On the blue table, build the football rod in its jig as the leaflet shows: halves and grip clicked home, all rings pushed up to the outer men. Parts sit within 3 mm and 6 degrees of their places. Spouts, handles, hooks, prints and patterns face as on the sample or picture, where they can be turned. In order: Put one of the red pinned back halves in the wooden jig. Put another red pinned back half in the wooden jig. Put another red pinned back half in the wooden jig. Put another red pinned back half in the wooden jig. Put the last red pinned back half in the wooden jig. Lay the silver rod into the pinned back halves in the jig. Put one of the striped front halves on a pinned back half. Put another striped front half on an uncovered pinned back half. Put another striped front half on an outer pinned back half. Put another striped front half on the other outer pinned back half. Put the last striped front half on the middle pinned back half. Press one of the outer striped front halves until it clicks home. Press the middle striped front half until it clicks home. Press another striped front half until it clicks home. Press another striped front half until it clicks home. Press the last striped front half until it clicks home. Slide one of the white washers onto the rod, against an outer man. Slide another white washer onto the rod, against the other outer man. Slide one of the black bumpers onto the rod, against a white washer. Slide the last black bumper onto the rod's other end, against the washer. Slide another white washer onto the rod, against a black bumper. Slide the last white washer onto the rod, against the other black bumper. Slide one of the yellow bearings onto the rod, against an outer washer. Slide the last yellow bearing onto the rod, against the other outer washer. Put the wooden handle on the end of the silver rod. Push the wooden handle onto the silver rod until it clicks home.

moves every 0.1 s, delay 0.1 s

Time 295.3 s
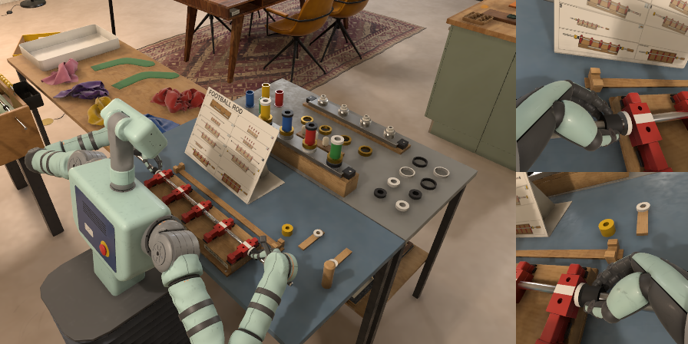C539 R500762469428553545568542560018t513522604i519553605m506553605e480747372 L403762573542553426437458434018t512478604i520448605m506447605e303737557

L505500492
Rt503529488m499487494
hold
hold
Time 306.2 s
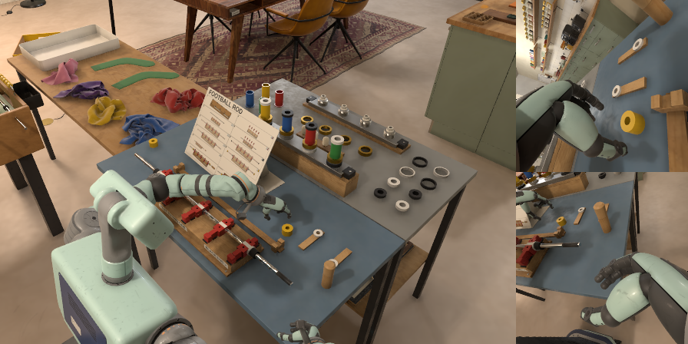C539 R519744393428553545568542560039t513513604i520565605m506565605e503737297 L521754501519595525402518509037t513495604i513427605m505464563e418732514

L539510495517509502500
L540510495517509502500
L541510495516508503500
L540510495516508503500
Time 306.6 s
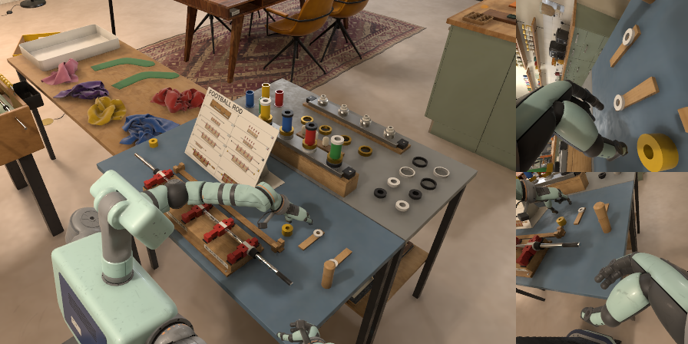C539 R519744393428553545568542560039t513513604i520565605m506565605e503737297 L539759500519587544404508526037t513495604i513427605m505464563e435730504

L532509495513507502500
L522506496509505501500
L512503498505503500500
hold
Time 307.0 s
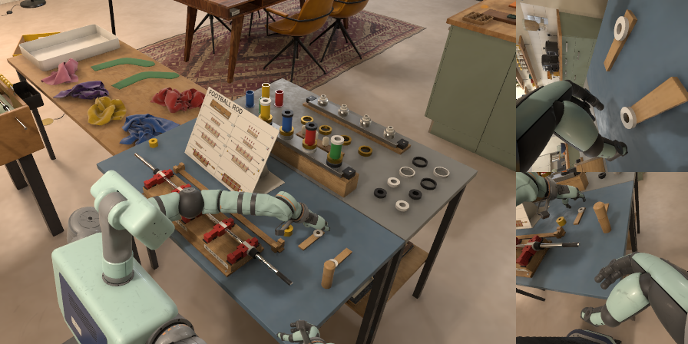C539 R519744393428552545568542560039t513513604i520565605m506565605e503737297 L552762499521579557406500535037t513495604i513427605m505464563e448726490

L499499499
hold
Lt500498500i500502500
L498504499t500494500i500505500
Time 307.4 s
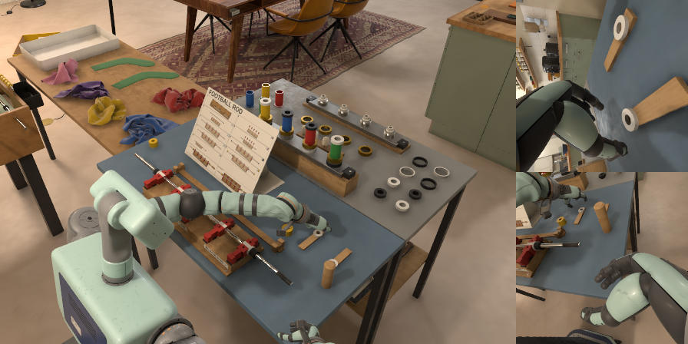C539 R519744393428553545568542560039t513513604i520565605m506565605e503737297 L553763499522579557406500535037t513495604i513427605m505464563e449726488

L497512500501501499500i500505500
L497515500t500495500i500505500
L498514500t500496500i500505500
L498510500t500496500i500505500
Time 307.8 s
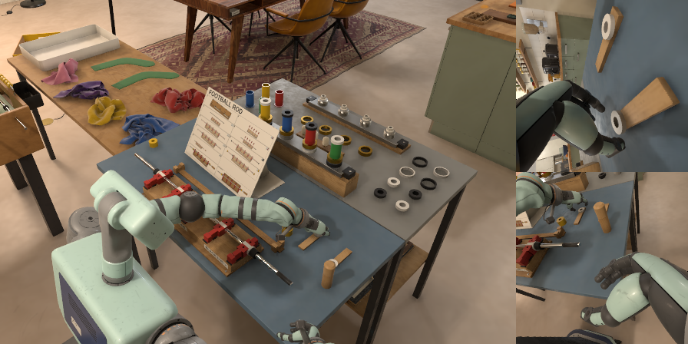C539 R519744393428552545568542560039t513513604i520565605m506565605e503737297 L553768499523578558407500536029t513489604i513433605m505464563e448729488

L498505500t500496500i500505500
Lt500496500i500505500
Lt500496500i500505500
Lt500496500i500505500
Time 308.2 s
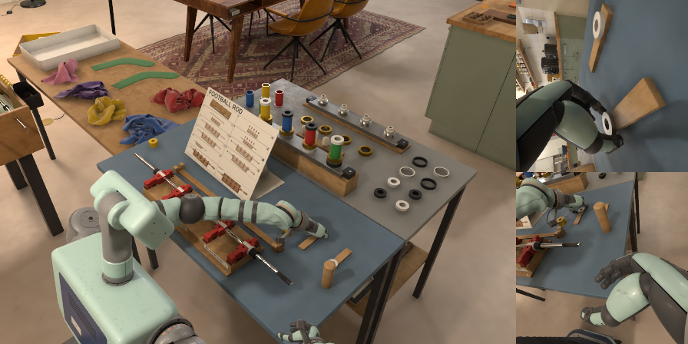C539 R519744393428552545568542560039t513513604i520565605m506565605e503737297 L553771499523578558407500536021t513485604i513439605m505464562e448730488

Lt500496500i500505500
Lt500496500i500505500
Lt499500500i500501500
Lt500496499i501504499m500500499
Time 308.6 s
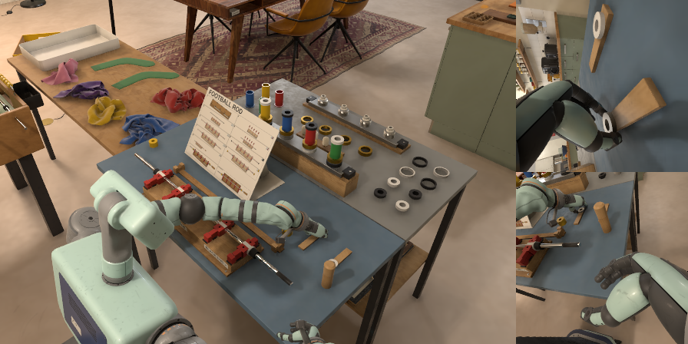C539 R519744393428552545568542560039t513513604i520565605m506565605e503737297 L553771499523578558407500536017t513482605i513442606m505464562e448730488

Lt500492499i501508498m500500497
Lt501489498i501511497
Lm500500497
Lt501489498i502511497m500500497
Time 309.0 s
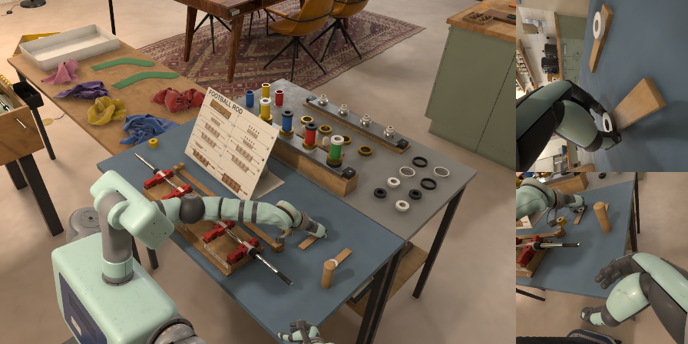C539 R519744393428552545568542560039t513513604i520565605m506565605e503737297 L553771499523578558407500536015t513481604i513443605m505463560e448730488

L497498500i502511497
Lm500500497
L497498500
hold
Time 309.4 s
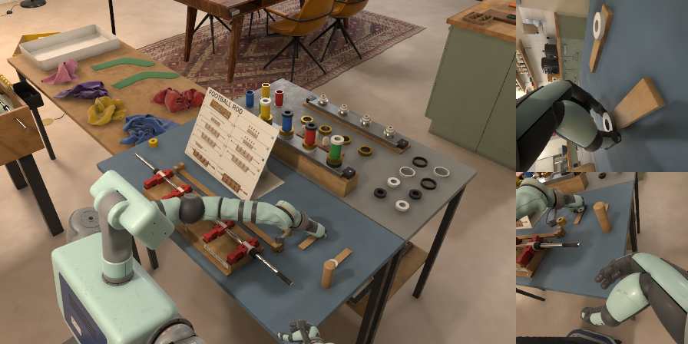C539 R519744393428552545568542560039t513513604i520565605m506565605e503737297 L552771499523578558407500536015t513481605i513444605m505463557e448730488

Lm500500498
L498495500
L498487500
L498477500m500499498
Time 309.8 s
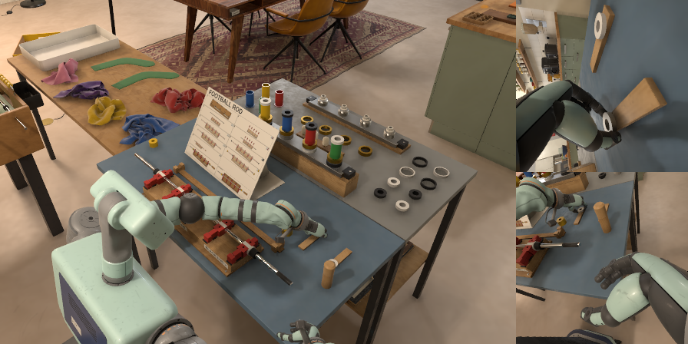C539 R519744393428552545568542560039t513513604i520565605m506565605e503737297 L552770499523578558407500536015t513481605i513444605m505463555e448730488

L498466500
L498458500
L498456499
L498460500
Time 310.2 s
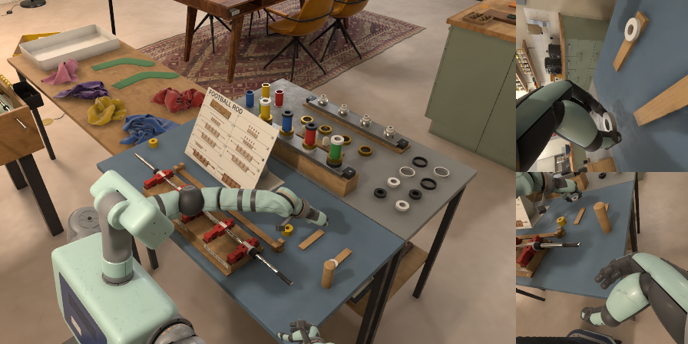C539 R519744393428552545568542560039t513513604i520565605m506565605e503737297 L552755499523578558407500536015t513481605i513444605m505462553e448724490

L498470500
L498480500
L499489500
hold
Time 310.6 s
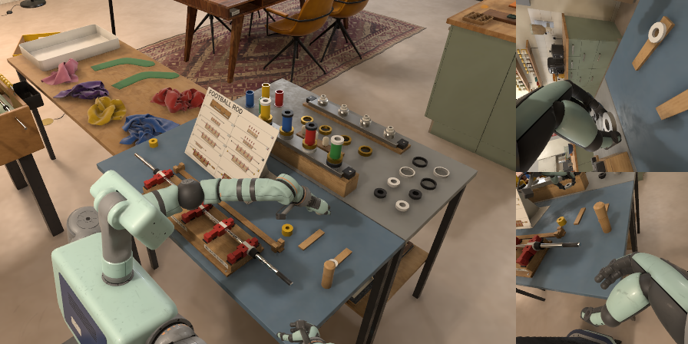C539 R519744393428552545568542560039t513513604i520565605m506565605e503737297 L552743499523578558407500536015t513481605i513444605m505462553e449718491

hold
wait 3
Rt500497501i499505501m499494498
Rt500489501i497513501m498482487
Rt500481500i495520500m499473470
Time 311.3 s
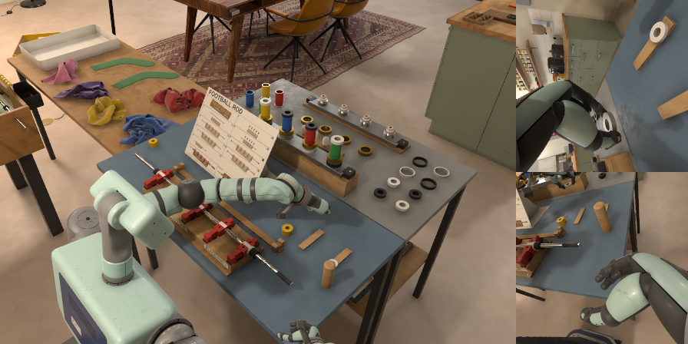C539 R519744393428552545568542560040t513512605i520568606m505561604e503737297 L552743499523578558407500536015t513481605i513444605m505462553e449718490

Rt500480499i495519498m500479464
Rt500485498i495512497m501490471
Rm501498488 Lt502489497
Rm500499495
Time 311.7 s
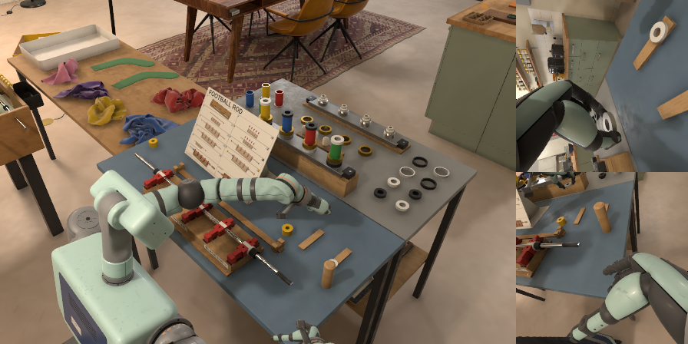C539 R519744393428552545568542560059t512491604i514588604m505537566e503737297 L552743499523578558407500536015t513481605i513444605m505462553e449718490

Rm500500497
R502498500t500503501i500496501 L496497498
R512497500497501499500t500509501i500491501 L489495492e495498507
R524496500495502498500t500511501i500488500 L481492484
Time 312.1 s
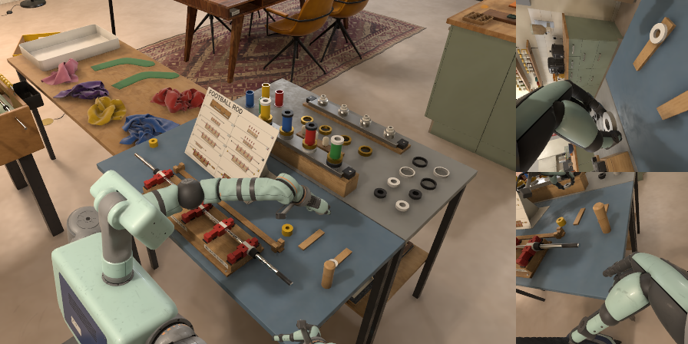C539 R521744393428553545568543559057t512491604i513584606m505537562e503737297 L551743498523578558407500536015t514481604i513444605m505462553e449718491

R537495500492502496500t500512500 L473489476
R546494501490503495500t500504501i500502500 L467487470
R550494501490504495500t500501500i500504499 L464485468
R552494501490504495500t500501500i500500499 L463484467
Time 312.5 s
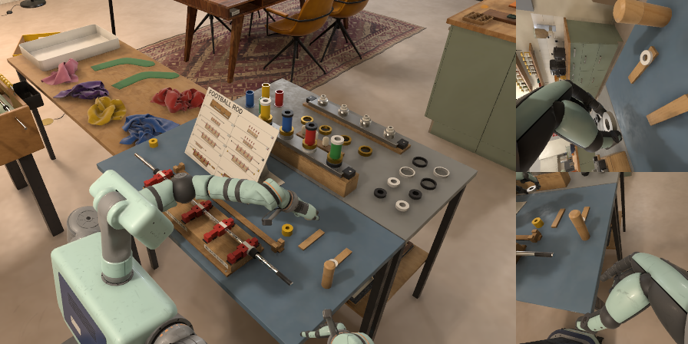C539 R539743393432561540572546551043t513502605i513578607m505537562e512726301 L540739487523578558407501536015t514481604i513444605m505462553e443718498

R550494501490503495500t501514500i501487500m500500499e525464523 L464485468
R545494500490503495500t501525498i501477499m500500497e521469524 L468487471
R534494500493503496500t500499500i500500499m500500501e515479519 L476490478
R522495499495503497500t499496499i499503499m500500501e509486513 L484492486
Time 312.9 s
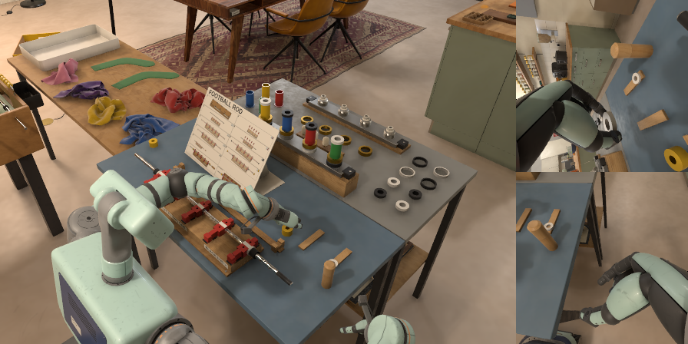C539 R560741394437570533577549542020t513517605i513562606m505537560e522711310 L526734474523578558407501536015t514481604i513444605m505462553e439717502

R509497499t499488500i499511500m500500502 L491495493
Ri500506500
R498498500500500499500t500496500i500504500
hold
